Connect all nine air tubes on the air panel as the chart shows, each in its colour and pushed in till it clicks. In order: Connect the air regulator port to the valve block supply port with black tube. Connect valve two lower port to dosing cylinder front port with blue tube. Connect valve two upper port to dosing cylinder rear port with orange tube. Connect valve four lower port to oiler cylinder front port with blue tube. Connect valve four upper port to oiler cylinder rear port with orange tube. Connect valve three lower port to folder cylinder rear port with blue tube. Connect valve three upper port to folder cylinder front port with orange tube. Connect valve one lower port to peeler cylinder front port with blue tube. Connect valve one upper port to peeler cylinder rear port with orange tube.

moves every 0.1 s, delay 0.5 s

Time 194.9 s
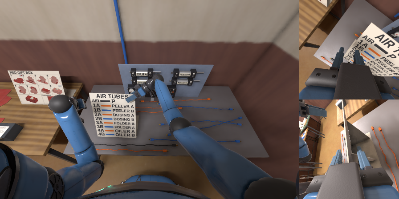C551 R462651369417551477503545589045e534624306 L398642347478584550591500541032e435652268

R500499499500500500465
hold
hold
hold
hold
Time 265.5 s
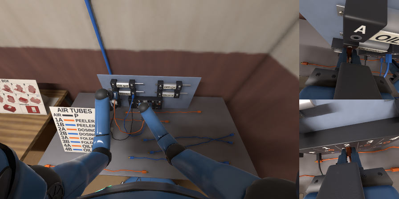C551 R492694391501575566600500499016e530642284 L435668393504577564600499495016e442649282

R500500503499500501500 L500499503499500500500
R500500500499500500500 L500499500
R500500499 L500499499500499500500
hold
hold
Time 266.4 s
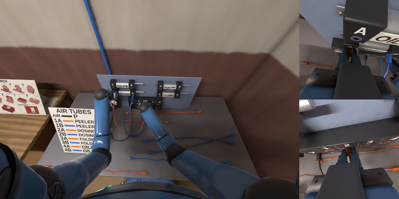C551 R492693388501576565600500499016e530643281 L435668391504578563600499495016e442649279

hold
hold
R500500497500499500511 L500498498500500500511
hold
R500500497499500500500
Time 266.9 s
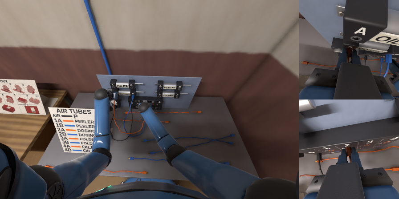C551 R492693388501576565600500499016e530643280 L435668391504578563600499495016e442649279

hold
R500499497 L500500498
hold
R500497495 L500497495
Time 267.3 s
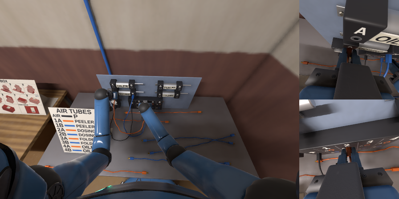C551 R492693388501576565600500499016e531643280 L435668391504578563600499495016e442649279

R500492486 L500492486
R500485475 L500488476
R503480466500501500500 L502486470
R509476462500504500500 L506489467500498500500
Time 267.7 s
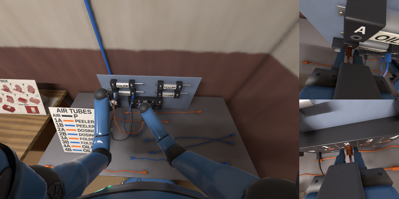C551 R492694388501576565600500499027e531643280 L435667391504578563600499495027e442649279

R516475460499506500500 L510495467499496500500
R523475461498508501500 L512499466499493499500
R528476463497511501500 L512499463498490499500
R533476466497513501503 L511497460497489499503
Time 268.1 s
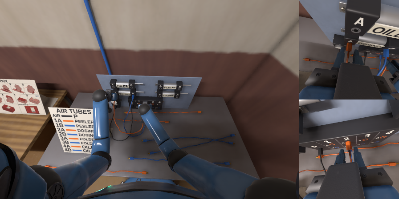C552 R492690381500576565600500499027e533646274 L435664384504578563600499495027e442650274

R536477467497514501500 L510496458497488499500
R539480468496515501505 L510497458497486499505
R541483469496516501500 L511498460496485499500
R544487470496517501500 L512501462496484499500
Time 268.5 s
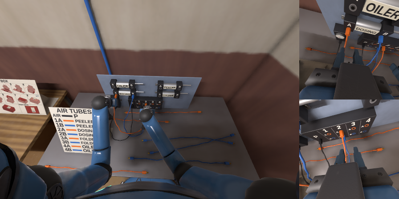C551 R497680366504577564600501493027e539652262 L438661372501578563600499499027e445654263

R547491472495517501500 L513504465496484499500
R548495475496517501500 L513506468496484499500
R547498477496517500500 L513507470496484499500
R540499480496514500500 L512507476497486499500
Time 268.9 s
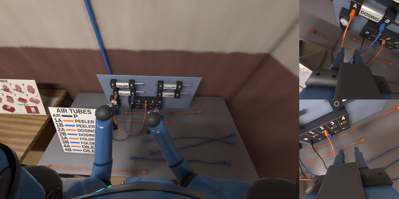C551 R514669349515580558596502471032e544654254 L444660351490580559598498520033e446656250

R529500486497510500500 L509506483498490500500
R518501492499507500500 L505504490498494500500
R508501497
hold
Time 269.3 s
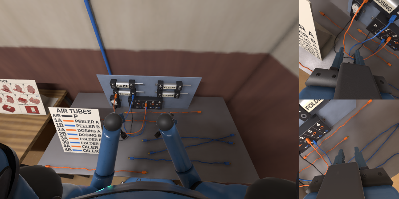C551 R531665338525584549587502451032e550655247 L448661337479583551591498541032e445656242

hold
hold
hold
hold
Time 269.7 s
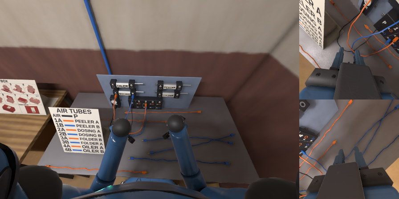C551 R547665330533586540576501435032e552656243 L453663327470585543582499557032e443656240

R500499501 L501501501
hold
hold
hold
B500499500
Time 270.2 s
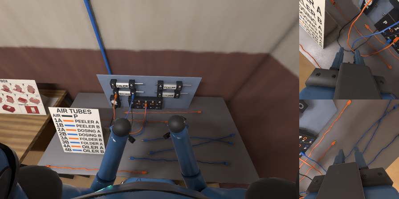C551 R547665330533586539576500435032e552656243 L453663327470586543582499558032e444656240

B497495504
B493489511
B488481518
B484473524
B480467530
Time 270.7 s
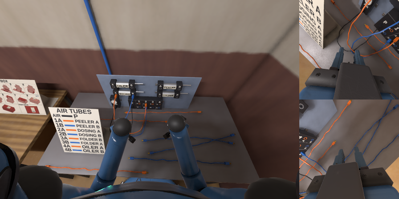C551 R547665330533586539576500435032e552656243 L453664327470586543582499558032e444656240

B478463534
B477461536
B477460536
L500500501 B477461535
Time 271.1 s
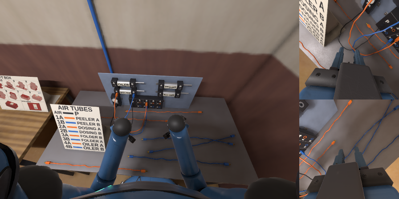C552 R548665330534586539576500435032e554656242 L454664327471586542582499558032e446655238

R500500501 B479465533
B482470529
B486475522
B490482516
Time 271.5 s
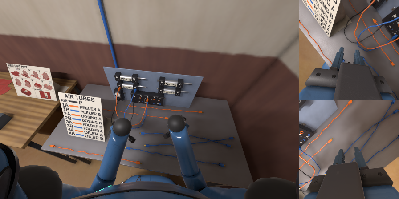C551 R547664330533586539576500435032e552656244 L453664328471586543582499558032e444656240

B494491509
hold
hold
hold
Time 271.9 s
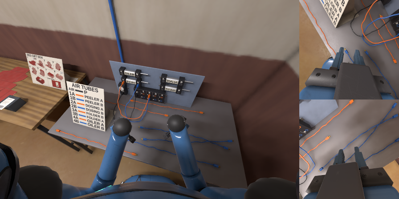C551 R547664330533586539576501435032e551656244 L453663328470585543582499558032e443656241

hold
hold
hold
hold
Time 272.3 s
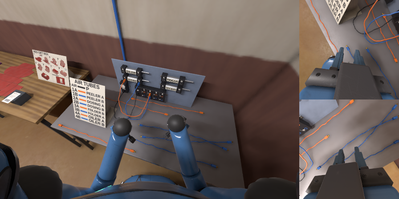C551 R547665330533586539576501435032e551656244 L453663328470585543582500558032e443656240

hold
hold
R510501499500503500500 L504502501500497500500
R523503498500506500500 L509505503500494500500
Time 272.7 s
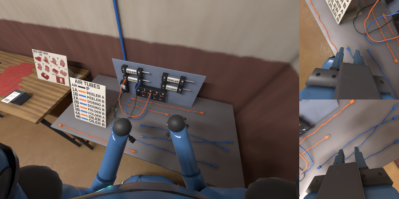C551 R547665330533586539576500435032e552656243 L453664328471586543582499558032e444656240

R535506498500510501500 L514508504500492500500
R543507498500512501500 L518510506500490499500
R547509497500513500500 L519512507500489498500
R548510496499514500500 L519513506501489498500
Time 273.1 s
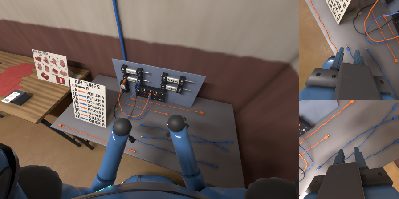C551 R547665330533586539576500435032e552656243 L453664327471586543582499558032e444656240

R549511496499514500500 L519514506502489498500
R549511495500514500500 L519514505502490498500
R548512495500514500500 L519515505502490498500
R548513495500514500500 L519516505501490498500
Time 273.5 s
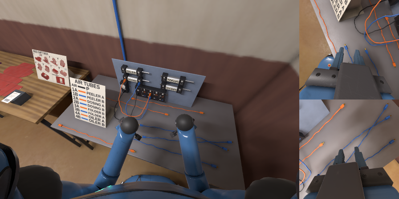C551 R561667329537586534566501425032e553656241 L459667329466586539574499567032e446656245

R548515495500514500500 L519516504501490497500
R547516494500514500500 L519517503500490497500
R546517494500513500500 L518518503499490498500
R545518494500513500500 L517519502499490498500
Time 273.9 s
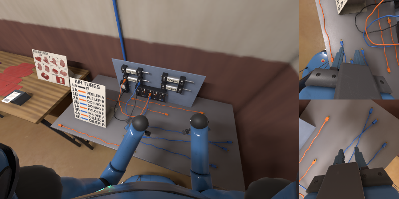C551 R581671328542587526551501414032e554656241 L466673332462586535563496578032e450655251

R544521494499513500500 L517521500499489498500
R543523495499513500500 L517522499498488499500
R541526496500512500500 L517524498497488499500
R539528497500511500500 L516525497497488500500
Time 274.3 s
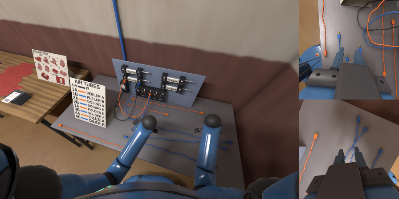C551 R604679325546587515529501404032e555656245 L476681334460587529548493588032e454655256

R536529497500511500500 L514526496496488501500
R531528498500510500500 L513525495497489501500
R523523499500507500500 L510519496498492500500
R514516499500504500500 L506513497499495499500
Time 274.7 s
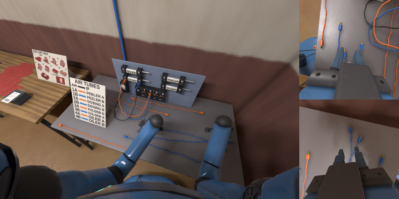C551 R624688322547588505509500400032e560655251 L484690334457588520532494595032e460653262

R506507499 L503507498
R502501500
hold
hold
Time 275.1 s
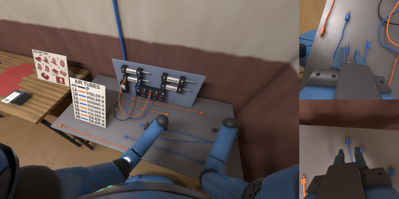C551 R640701321547588496492500400032e566653258 L490702333453588507514499599032e466650268

R503507502500497495500 L497507500501501505500
R506515503500494489500 L495515501501502511500
R507518504500492487500 L494518501501503513500
R507519503500492488500 L494518501502502511500
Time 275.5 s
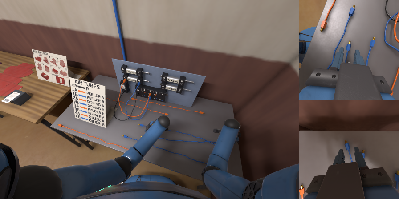C551 R644706320546588494489500401032e569652260 L492706332453588504509500600032e467650269

R505517502500494492500 L496516500501501507500
R503514501500497496500 L497514500500501504500
R502513501500499498500 L498513500
R501512500 L498512500
